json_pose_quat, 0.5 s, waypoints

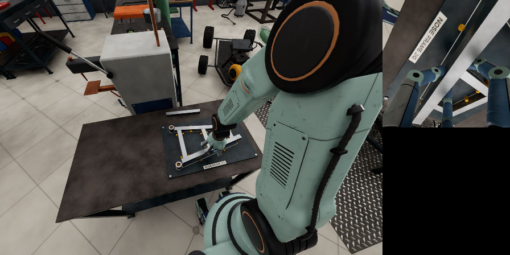R 290 4 875, 0 1 -100, 99 17 0, 49, tips 0 -10 147, 36 25 147, -36 25 147. Base. Camera 42 192 1510, 54 -14 -83, -25 -97 0
{"arm": {"position": [0.290, 0.004, 0.875], "rotation": [0.000, -0.646, -0.763, -0.004], "gripper": 0.049, "thumb": [0.000, -0.010, 0.147], "index": [0.036, 0.025, 0.147], "middle": [-0.036, 0.025, 0.147]}, "base": [0.000, 0.000, 0.000]}

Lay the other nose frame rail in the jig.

{"arm": {"position": [0.286, 0.005, 0.866], "rotation": [0.001, -0.644, -0.765, 0.000], "gripper": 0.034, "thumb": [0.000, 0.011, 0.133], "index": [0.038, 0.012, 0.145], "middle": [-0.038, 0.012, 0.145]}}
